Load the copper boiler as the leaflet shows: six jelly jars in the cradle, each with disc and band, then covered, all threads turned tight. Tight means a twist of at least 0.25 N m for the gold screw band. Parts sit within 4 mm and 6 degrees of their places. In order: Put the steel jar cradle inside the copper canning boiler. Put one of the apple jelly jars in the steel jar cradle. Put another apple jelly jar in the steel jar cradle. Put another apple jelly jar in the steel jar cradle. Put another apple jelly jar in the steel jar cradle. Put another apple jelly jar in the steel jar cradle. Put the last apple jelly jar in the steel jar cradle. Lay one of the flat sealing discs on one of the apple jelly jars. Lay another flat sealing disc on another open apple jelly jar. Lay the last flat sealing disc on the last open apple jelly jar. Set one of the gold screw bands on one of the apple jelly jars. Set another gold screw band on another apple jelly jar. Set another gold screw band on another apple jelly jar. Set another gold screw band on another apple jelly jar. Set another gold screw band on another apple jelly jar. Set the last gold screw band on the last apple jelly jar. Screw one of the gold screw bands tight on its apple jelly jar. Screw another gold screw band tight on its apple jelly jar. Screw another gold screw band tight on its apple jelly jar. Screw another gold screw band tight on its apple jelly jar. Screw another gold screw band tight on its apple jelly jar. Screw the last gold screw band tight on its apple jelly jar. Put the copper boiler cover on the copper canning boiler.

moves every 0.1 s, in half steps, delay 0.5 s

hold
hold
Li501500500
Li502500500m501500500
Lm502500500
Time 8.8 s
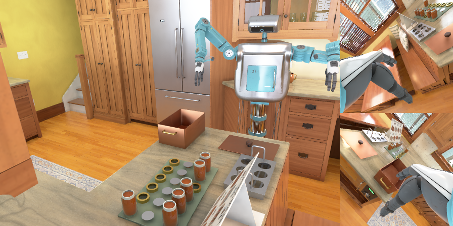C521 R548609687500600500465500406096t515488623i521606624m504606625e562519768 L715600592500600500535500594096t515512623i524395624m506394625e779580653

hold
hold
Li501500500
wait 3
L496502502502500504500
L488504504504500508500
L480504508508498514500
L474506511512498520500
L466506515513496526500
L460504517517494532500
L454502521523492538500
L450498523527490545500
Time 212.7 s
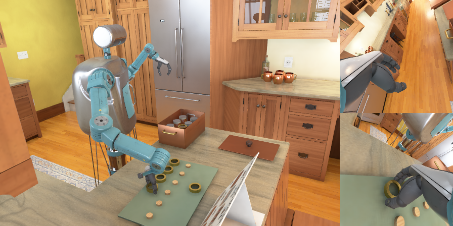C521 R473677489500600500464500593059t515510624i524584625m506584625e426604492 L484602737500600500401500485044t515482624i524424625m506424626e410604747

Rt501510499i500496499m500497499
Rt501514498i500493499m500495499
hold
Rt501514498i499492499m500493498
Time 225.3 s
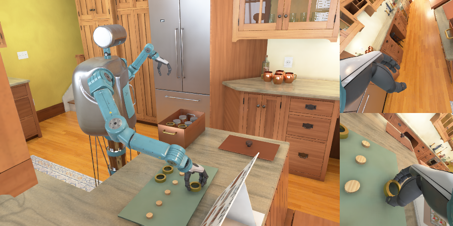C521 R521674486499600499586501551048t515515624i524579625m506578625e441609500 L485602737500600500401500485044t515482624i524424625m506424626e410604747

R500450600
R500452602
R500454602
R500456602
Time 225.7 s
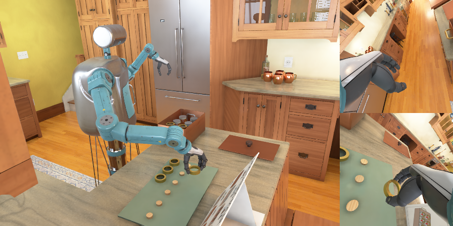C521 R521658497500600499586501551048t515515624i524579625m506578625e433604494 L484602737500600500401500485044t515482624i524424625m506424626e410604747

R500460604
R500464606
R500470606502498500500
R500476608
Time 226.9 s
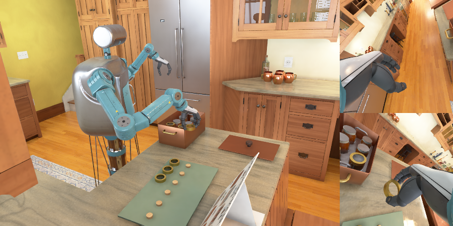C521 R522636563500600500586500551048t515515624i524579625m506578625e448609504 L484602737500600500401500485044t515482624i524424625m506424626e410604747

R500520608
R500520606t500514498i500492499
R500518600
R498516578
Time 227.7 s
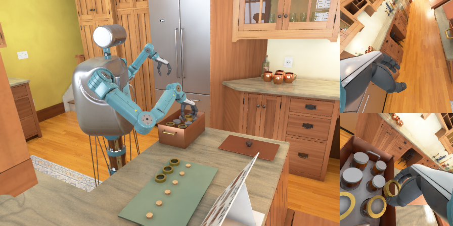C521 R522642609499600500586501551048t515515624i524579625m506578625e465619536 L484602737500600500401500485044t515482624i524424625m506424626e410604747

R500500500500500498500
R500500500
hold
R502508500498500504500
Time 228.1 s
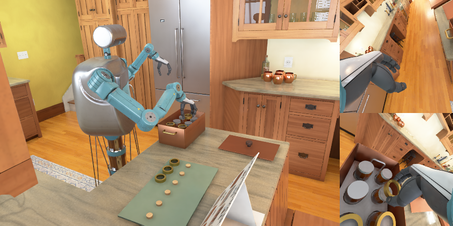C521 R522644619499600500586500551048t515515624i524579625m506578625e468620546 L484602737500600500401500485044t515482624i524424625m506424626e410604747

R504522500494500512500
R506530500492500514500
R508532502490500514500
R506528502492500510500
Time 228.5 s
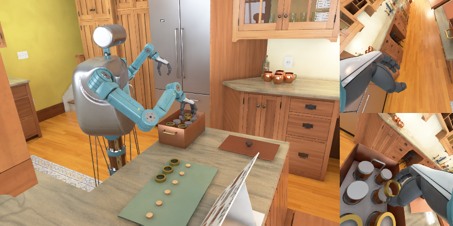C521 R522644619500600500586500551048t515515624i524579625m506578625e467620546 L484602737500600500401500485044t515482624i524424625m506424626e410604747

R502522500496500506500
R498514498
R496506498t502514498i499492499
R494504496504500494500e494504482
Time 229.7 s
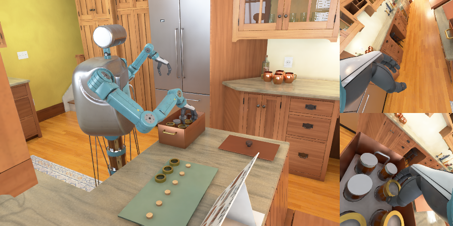C521 R523654618499600499586501551048t515515624i524579625m506578625e466622546 L484602737500600500401500485044t515482624i524424625m506424626e410604747

Rt500499500i500499500m500499500
Ri500501500m500501500
Rt500499500i500502500m500502500
Rt500499500i500502500m500503500
Rt500498500i500503500m500503500
Rt500497500i500503500m500503500
Rm500503500
hold
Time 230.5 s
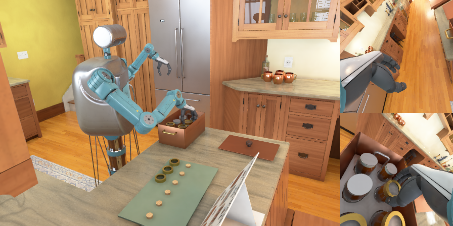C521 R523655618500600500586500551052t515513624i524580625m506579625e465623545 L484602737500600500401500485044t515482624i524424625m506424626e410604747

hold
R500486500
R500462500
R500438486500502500500t500497500i500503500m500503500
R499422464500506500500
R497422440500512500500m500502500
R496436418500518500500
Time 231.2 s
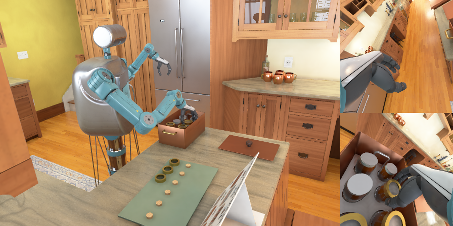C521 R523655618500600500586500551059t515510624i524584625m506584625e465623545 L484602737500600500401500485044t515482624i524424625m506424626e410604747

R496452404500520500500
R494458398500520502500
R494458396498520502500
R492460396498522502500
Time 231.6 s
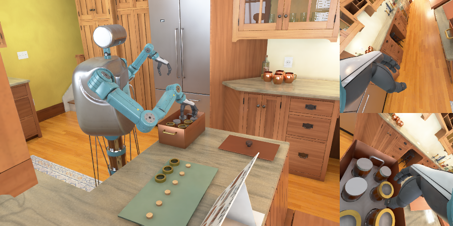C521 R523644615500600500587500550063t515508624i524586625m507586625e467620542 L484602737500600500401500485044t515482624i524424625m506424626e410604747

R490466396500522500500
R486472394500522500500
R482484392498522502500
R476496394500524502500
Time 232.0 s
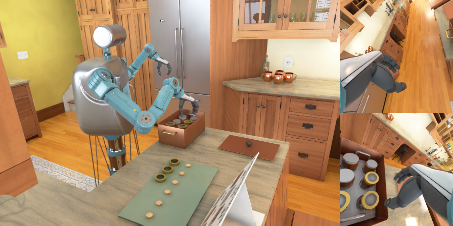C521 R521632596501600501593499538064t515507624i524586625m507586625e465617530 L484602737500600500401500486044t515482624i524424625m506424626e410604747

R470508397500524500500e427480427
R464520399498522500500
R458534405498522502500
R454548411500520502500
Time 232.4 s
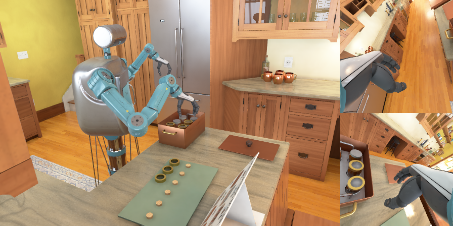C521 R518624571501600500598499521064t515507624i524586625m507586625e456612513 L484602737500600500401500486044t515482624i524424625m506424626e410604747

R452556417500520500500
R451562423500520500500
R453562431500518500500e419432458
R457558441500514500500e439424467
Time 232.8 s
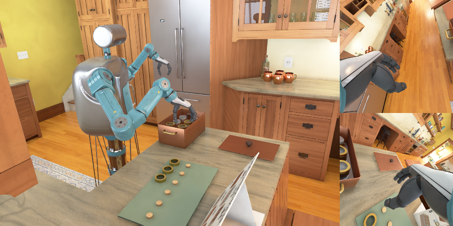C521 R513626552501600500600499506064t515507624i524586625m507586625e443609501 L484602737500600500401500485044t515482624i524424625m506424626e410604747

R461552449500512502500e450448481
R459556447500514502500e434516505
R453564437500516500500e410558522
R445568429498518500500e407558530
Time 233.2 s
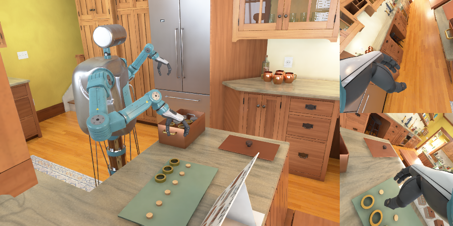C521 R501638532501600500599500490064t515507624i524586625m507586625e418597488 L484602737500600500401500486044t515482624i524424625m506424626e410604747

R447566429498518502500
R457556443498514502500
R469542459498510500500
R482524478500506500500
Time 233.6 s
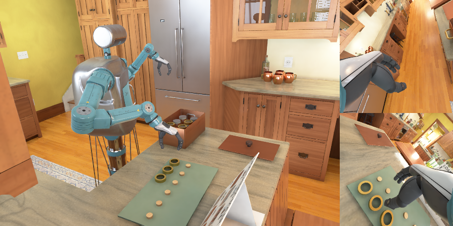C521 R494648523500600501598500482064t515507624i524586625m507586625e409593486 L485602737500600500401500485044t515482624i524424625m506424626e410604747

hold
hold
R500500500
hold
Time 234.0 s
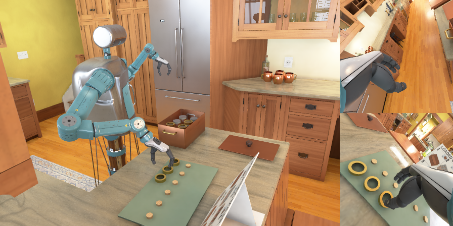C521 R484661509500600500595500470064t515507624i524586625m507586625e392602492 L484602737500600500401500485044t515482624i524424625m506424626e410604747

R500506500
R502522500
R502536500
R502542500498500500500
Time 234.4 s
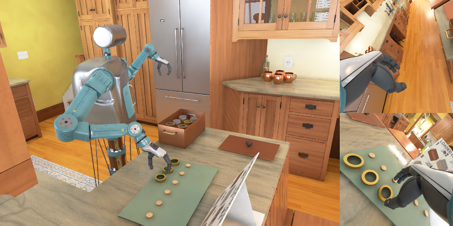C521 R482664506500600500595500468064t515507624i524586625m507586625e389603493 L484602737500600500401500485044t515482624i524424625m506424626e410604747

R500542500
R500538500
R500530500
R500518500
R500504500500500500500
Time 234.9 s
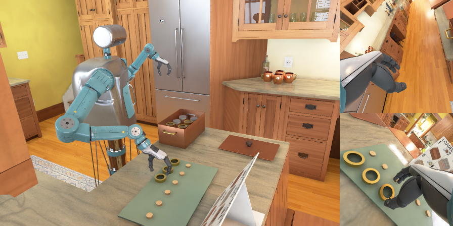C521 R482668506500600500595500468064t515507624i524586625m507586625e390604494 L484602737500600500401500485044t515482624i524424625m506424626e410604747

hold
Rt500505500i500496500m500496500
Rt500506500i500495500m500495500
Ri500495500m500495500
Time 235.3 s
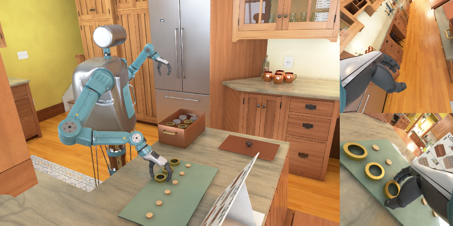C521 R482676506500600500595500468064t515507624i524586625m507586625e390609496 L484602737500600500401500485044t515482624i524424625m506424626e410604747

Rt500505500i500495500m500495500
Rt500504500i500495500m500495500
Rt500504500i500495500m500495500
Rt500501500i500499500m500499500
Rt500506499i499498499m500498499
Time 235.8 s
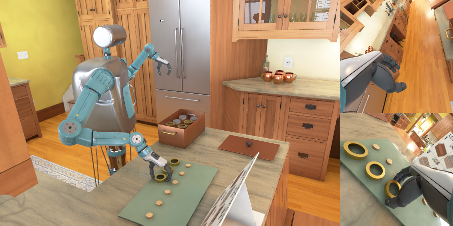C521 R482677506500600500595500468058t515511624i524583625m506583625e390609496 L484602737500600500401500485044t515482624i524424625m506424626e410604747

Rt501512499i499496500m500496499
Rt501514498i499494499m500494498
Rm500494499
Rt501513498i499492499m500493498
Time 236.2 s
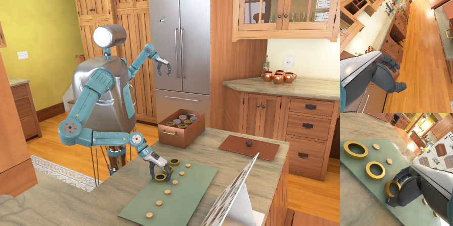C521 R482677506500600500595500468050t515513624i524579626m506578626e390609496 L484602737500600500401500485044t515482624i524424625m506424626e410604747

Rm500493499
hold
hold
R502476502e504480488
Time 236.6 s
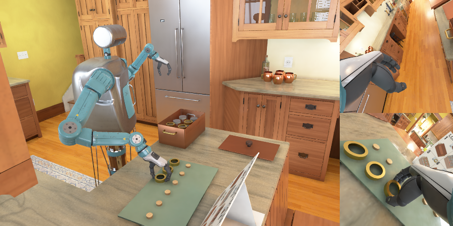C521 R482677506500600500595500468049t515515624i524579625m506578625e390609496 L484602737500600500401500485044t515482624i524424625m506424626e410604747

R506450510500496500500e508468480
R519436538500484500500
R531438567500472500500
R540442585500466500500
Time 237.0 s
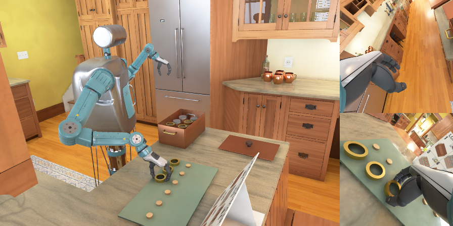C521 R482677506500600500595500468048t515515624i524579625m506578625e390609496 L484602737500600500401500485044t515482624i524424625m506424626e410604747

R544446589502462500500
R544446589502462500500
R542446589500462500500
R540446593500462500500
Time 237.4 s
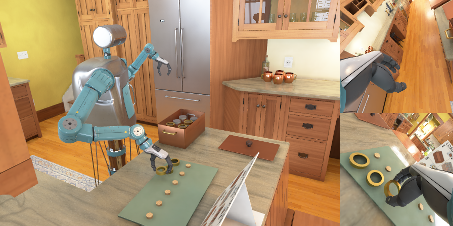C521 R484667511500600499597500475048t515515624i524578625m506578625e392604493 L484602737500600500401500485044t515482624i524424625m506424626e410604747

R540448595502464500500
R538454599502468500500t500514498
R534458601502472500500
R530464605502476500500
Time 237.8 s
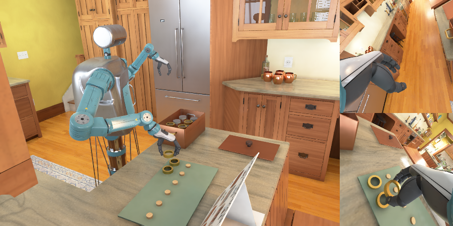C521 R494655529500600499600500501048t516515624i524578625m506578625e407599488 L484602737500600500401500485044t515482624i524424625m506424626e410604747

R526470607502480500500
R520478608502486500500
R514484610500492498500
R508490614500498498500
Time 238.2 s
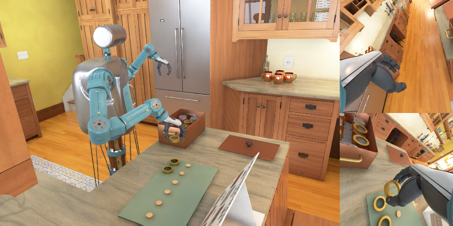C521 R502645549500600499597500526048t515515624i524578625m506578625e423607493 L484602737500600500401500485044t515482624i524424625m506424626e410604747

R504496614502502500500
R498504614502506500500
R494510612500512500500
R490514612500514498500
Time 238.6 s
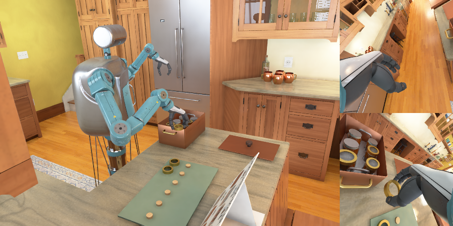C521 R507640572500600500593500538048t515515624i524578625m506578625e441618507 L484602737500600500401500485044t515482624i524424625m506424626e410604747

R490516612500516498500
R488516608500516500500e526502597
R488514602502516500500e528488585
R492512580502512498500
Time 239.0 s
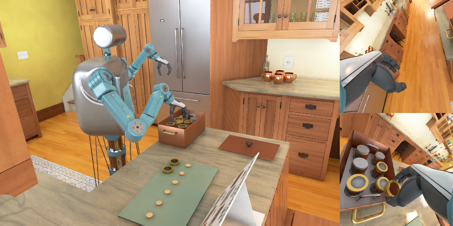C521 R507640599500600500594500534048t515515624i524578625m506578625e457626532 L484602737500600500401500485044t515482624i524424625m506424626e410604747

R495508558502508498500
R495504530500504500500
R498502510
hold
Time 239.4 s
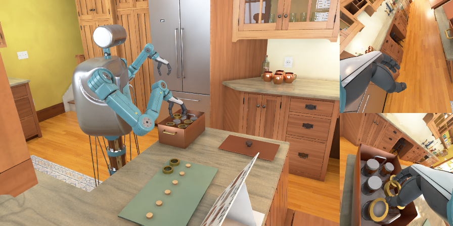C521 R505643621500600500597500523048t515515624i524578625m506578625e463626552 L484602737500600500401500485044t515482624i524424625m506424626e410604747

hold
R504516500500500508500
R506530500498500516500
R508534500496500518500
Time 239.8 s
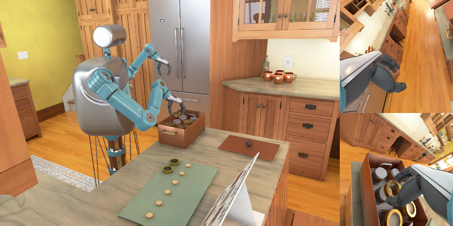C521 R504644629500600500598500519048t515515624i524578625m506578625e463626560 L484602737500600500401500485044t515482624i524424625m506424626e410604747

R508530500496500516500
R504524500
R500518500
R496512498
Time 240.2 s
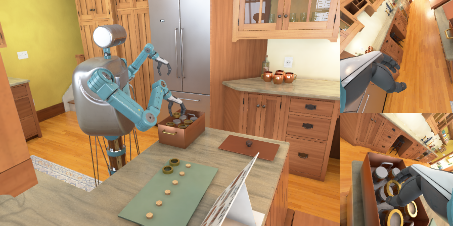C521 R505647629497600500598503519048t515515624i524578625m506578625e463626560 L484602737500600500401500485044t515482624i524424625m506424626e410604747

R494504498
R494504498502500488500
R494506498504500478500
R496508498504500482500
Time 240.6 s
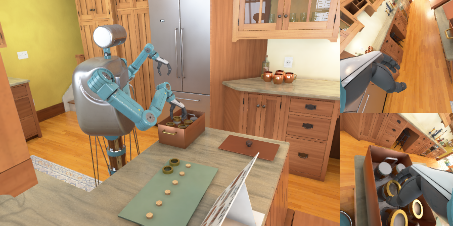C521 R505653629487599497597513519048t515515624i524578625m506578625e463627561 L484602737500600500401500485044t515482624i524424625m506424626e410604747

R500506498502500488500
hold
hold
hold
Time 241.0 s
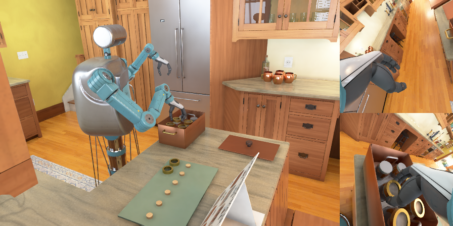C521 R505654629493600498598507519048t515515624i524578625m506578625e462628560 L485602737500600500401500485044t515482624i524424625m506424626e410604747

Rt500507500i500496500m500497500
Rt500499500i500499500m500499500
Ri500501500m500501500
Rt500499500i500502500m500502500
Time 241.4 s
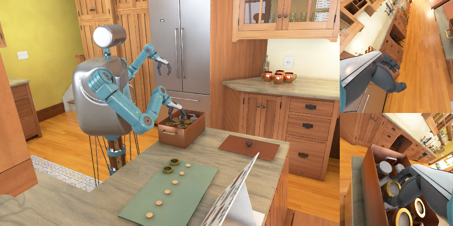C521 R505655629501600500598500519049t515514624i524579625m506578626e460630557 L484602737500600500401500485044t515482624i524424625m506424626e410604747

R500502500t500499500i500503500m500503500
Rt500498500i500503500m500503500
Rt500497500i500503500m500503500
Rm500503500
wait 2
R500486498t500497500i500503500m500503500
R500460494500498500500
R505442474500492500500e522478476
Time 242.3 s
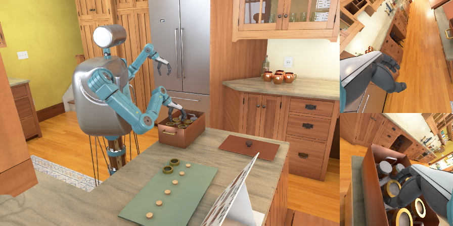C521 R505655629500600500598500519057t515511624i524583625m506582625e460630557 L484602737500600500401500485044t515482624i524424625m506424626e410604747

R513438440500480500500
R520442412500472500500
R520444400500470502500
R518446398500470502500
R518448398500468500500
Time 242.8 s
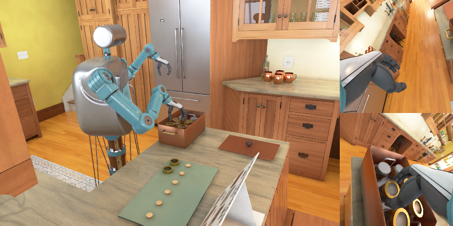C521 R505650628501600500598499520063t515508624i524586625m507586625e462627556 L484602737500600500401500485044t515482624i524424625m506424626e410604747

R518452396500470500500
R514460390500474502500
R508472388500480502500
R500488386500486500500
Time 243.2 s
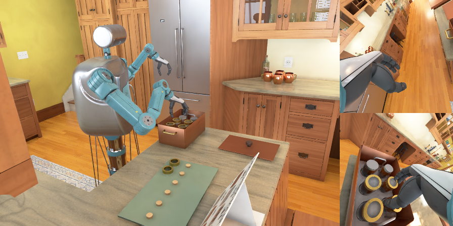C521 R508639612501600500593499536064t515507624i524586625m507586625e463623541 L484602737500600500401500486044t515482624i524424625m506424626e410604747

R490506388
R482524390500504502500
R476542396500512502500
R470556403500518500500
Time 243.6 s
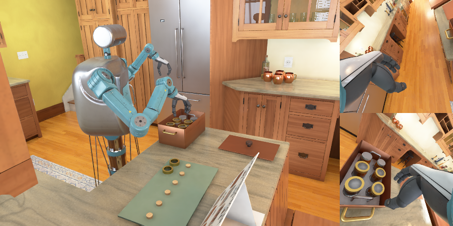C521 R511629590501600500583500555064t515507624i524586625m507586625e460615521 L484602737500600500401500486044t515482624i524424625m506424626e410604747

R466564411500522500500
R464570415500526500500
R462574417498528502500
R462574417498528502500
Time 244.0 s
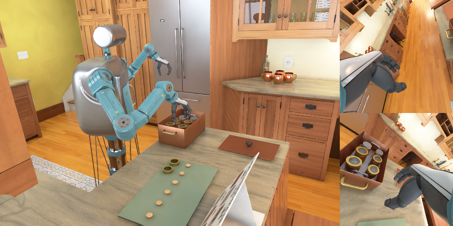C521 R509629567500600500580499559064t515507624i524586625m507586625e445610503 L484602737500600500401500486044t515482624i524424625m506424626e410604747

R462574419500528500500e449426471
R461572423500528500500e460436479
R465562433500524500500
R473548447498518502500
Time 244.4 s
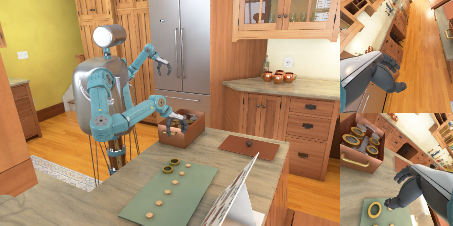C521 R502642547501600501589499547064t515507624i524586625m507586625e424602491 L484602737500600500401500486044t515482624i524424625m506424626e410604747

R483532468498510502500
R492514486
R496504496500502500500
hold
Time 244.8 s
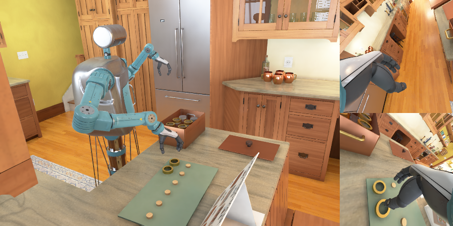C521 R494657531500600501596499528064t515507624i524586625m507586625e413589485 L484602737500600500401500485044t515482624i524424625m506424626e410604747

hold
R500518500
R502536500
R502544500
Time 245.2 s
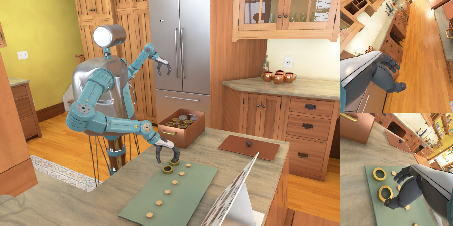C521 R490664523500600500598500519064t515507624i524586625m507586625e409587485 L484602737500600500401500485044t515482624i524424625m506424626e410604747

R500544500
R500540502
R500532502498500500500
R500520500
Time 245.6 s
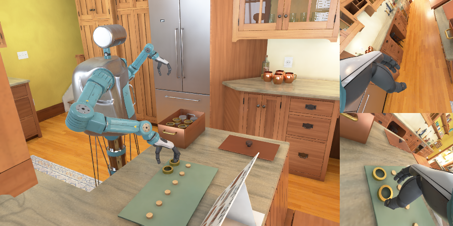C521 R490667523500600500598500519064t515507624i524586625m507586625e408591485 L484602737500600500401500485044t515482624i524424625m506424626e410604747

hold
hold
Rt500503500i500497500m500497500
Rt500506500i500495500m500495500
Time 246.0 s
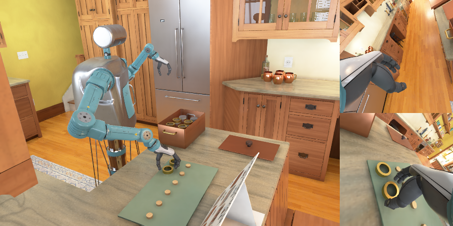C521 R490675523500600500598500519064t515507624i524586625m507586625e408597488 L484602737500600500401500485044t515482624i524424625m506424626e410604747

Ri500495500
Rt500505500i500495500m500495500
Rt500504500i500495500m500495500
Rt500504500i500495500m500495500
Rt500499500i499500500m500495500
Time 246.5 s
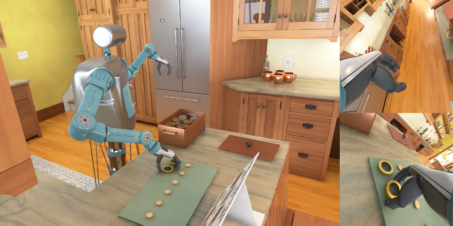C521 R491677523500600499598500519063t515508624i524586625m507586625e407600489 L484602737500600500401500485044t515482624i524424625m506424626e410604747

Rt500503500i499499500m500499500
Rt501509499i499497499m500498499
Rt501515498i500494499m500496499
Rm500495499
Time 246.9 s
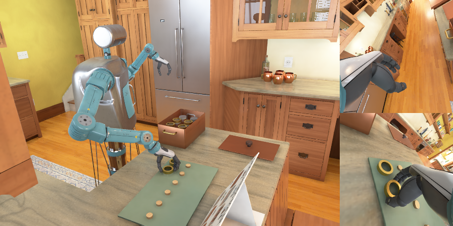C521 R491677523500600499598500519051t515513624i524579625m507580625e407600489 L484602737500600500401500485044t515482624i524424625m506424626e410604747

Ri500492500m500493499
Rt501513499
hold
hold
hold
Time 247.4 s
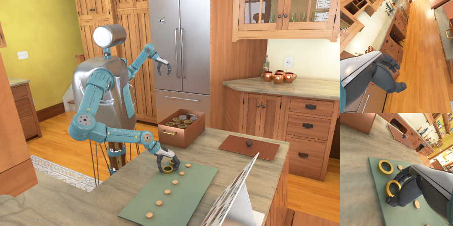C521 R490677523500600499598500519049t515515624i524579625m507579625e407600489 L484602737500600500401500485044t515482624i524424625m506424626e410604747

R500478502
R504452508500498500500
R513438534500496500500
R523438562500494500500
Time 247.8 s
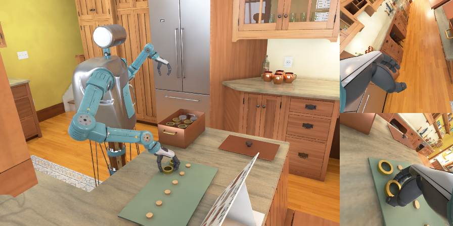C521 R491677523500600499598500519048t515515624i524578626m507579625e407600489 L484602737500600500401500485044t515482624i524424625m506424626e410604747

R528440581502494500500
R532442587502492500500
R532444589500492500500
R532446589500492500500
